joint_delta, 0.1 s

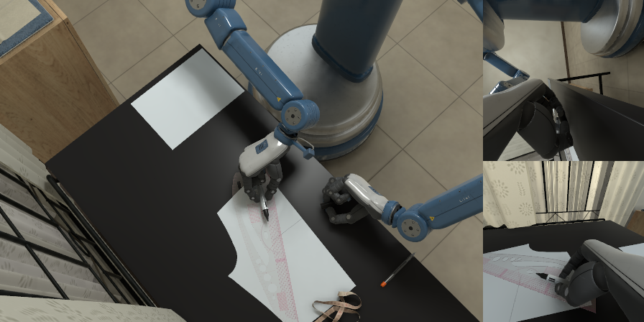R joints 43 -5 -85 83 -5 -85 130, 632 315 24, 28 45 -85, 85 -53 0, 0, tips 22 52 176, 23 84 178, 9 64 89, -15 61 80, -31 59 72. L joints 71 81 -124 95 1 45 -25, 519 453 13, 71 -41 -57, 50 87 0, 4, tips 24 -48 154, 26 -82 156, 9 -64 89, -15 -61 79, -31 -59 73. Torso joints 428. Camera 894 559 1394, -20 -25 -95, -74 67 -2

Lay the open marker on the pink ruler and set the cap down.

R500500500500499501501500t508546477i510449471m500500500r500500500l501500500 L495497501496505501495496t503483493i503517491m500500500r500499499l501500500
